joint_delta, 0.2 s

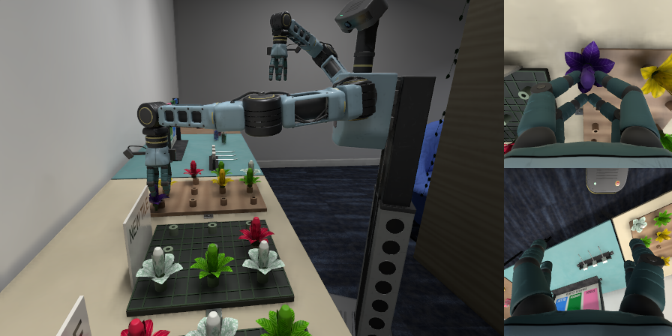R joints 141 48 -101 100 129 -110 -34, 382 -200 392, 0 0 -100, 0 100 0, 112, tips 19 -66 131, 19 66 131, -19 66 131, -19 -66 131. L joints 80 43 -80 50 -98 88 -59, 593 402 68, 0 0 -100, 42 -91 0, 13, tips 19 14 131, 19 -15 131, -19 -7 128, -19 7 128. Torso joints 769. Base. Camera 115 1070 388, 27 -91 -30, -96 -29 2

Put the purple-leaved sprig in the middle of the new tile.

Rt500500500i500500500r500500500 L500504500507500501503487t500491496i500514494m500505497r500495497 B500500500
